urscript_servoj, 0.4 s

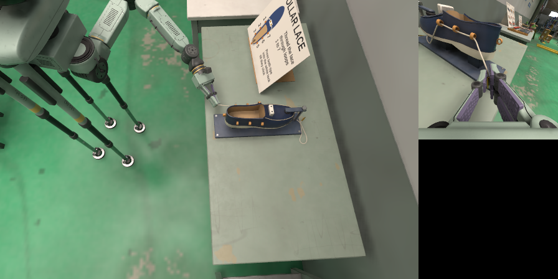R joints -82 104 107 118 -16 15 93, 765 17 77, 64 -71 -31, -68 -70 21, 5. Torso joints 604. Base. Camera 846 -525 1024, -7 35 -93, 98 20 0
servoj([-1.4342, 1.8216, 1.8669, 2.0637, -0.2867, 0.2533, 1.6280])
rq_move(245)
set_torso([0.604])
set_base([0.000, 0.000, 0.0000])

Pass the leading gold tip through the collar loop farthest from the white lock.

servoj([-1.4294, 1.9372, 1.8270, 2.2025, -0.4362, -0.0401, 1.4432])
rq_move(255)
set_base([0.000, 0.000, -0.0001])
